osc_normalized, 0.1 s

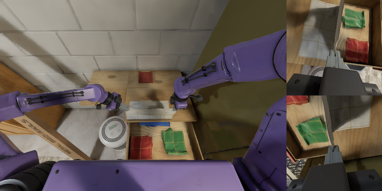R 400 -199 1008, 0 -8 -100, 100 1 0, 2. L 401 102 1008, 0 -62 -79, -100 1 -1, 2. Base. Head 0 54. Camera 123 0 1529, 58 0 -81, 0 -100 0

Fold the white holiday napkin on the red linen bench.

[0.028, 0.002, -0.020, 0.000, 0.026, -0.001, 1.00, 0.027, 0.000, -0.020, 0.013, 0.013, 0.028, 1.00, 0.000, 0.000, 0.000, 0.000, 0.000]
